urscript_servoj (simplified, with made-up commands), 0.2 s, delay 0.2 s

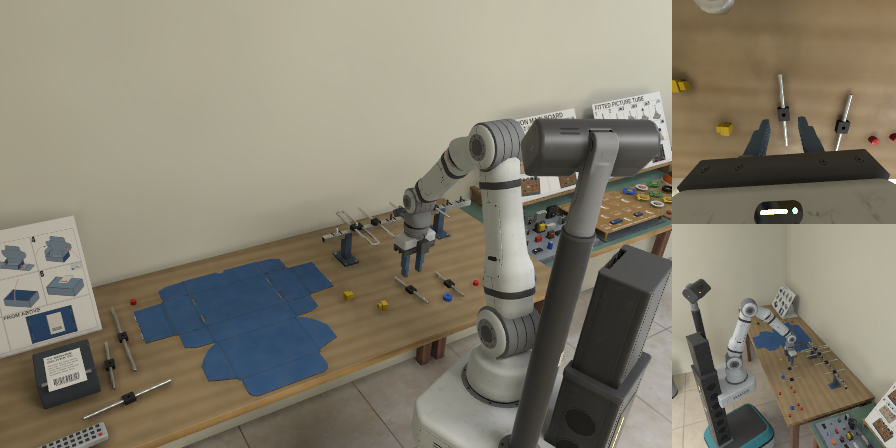R joints 24 15 125 0 40 -11, 433 -165 71, 0 0 -100, -23 -97 0, 40. Torso joints 386. Base. Camera -329 1009 1003, 58 -65 -49, -74 -68 2
servoj([0.4179, 0.2612, 2.1789, 0.0040, 0.6985, -0.1893])
rq_move(163)
set_torso([0.386])
set_base([0.000, 0.000, 0.0000])

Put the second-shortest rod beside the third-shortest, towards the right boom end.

servoj([0.4163, 0.3001, 2.2020, 0.0074, 0.6373, -0.1905])
set_base([0.000, 0.000, -0.0001])
